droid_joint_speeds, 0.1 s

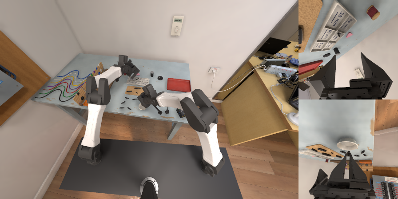R joints 43 38 96 4 80 -10, 437 79 55, 38 58 -72, -83 55 1, 9. L joints 7 57 53 17 77 -39, 722 209 123, 75 -32 -58, 61 69 40, 75. Camera 26 5 716, 58 4 -82, 7 -100 0

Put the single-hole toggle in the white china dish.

[0.00, 0.22, -0.06, -0.13, 0.04, 0.01, 0.94, 0.00, 0.00, 0.00, 0.00, 0.00, 0.00, 0.00]
